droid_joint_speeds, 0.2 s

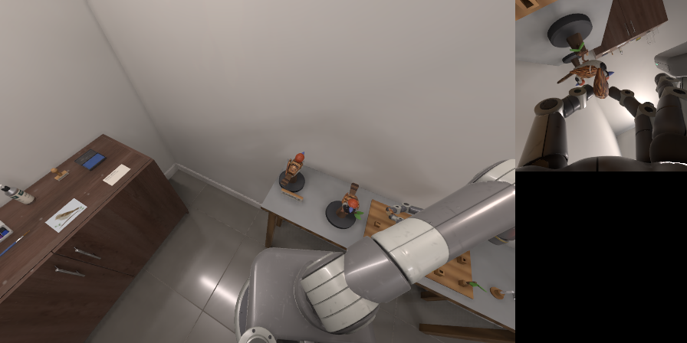R joints 60 64 -15 80 -79 -147 11, 339 -325 1027, 21 95 -23, -83 30 48, 24, tips 0 -25 175, 30 99 175, 0 22 177, -30 95 176. Torso joints 861. Base. Camera 12 161 1720, 57 4 -82, 7 -100 0

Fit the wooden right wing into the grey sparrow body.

[-0.04, -0.38, 0.15, 0.92, 0.16, 0.19, 0.22, 0.94, 0.000, 0.000, 0.000, 0.000, 0.000, 0.000, 0.000, 0.000, 0.000, 0.000, 0.000, 0.000, 0.000, 0.000, 0.000, 0.00]
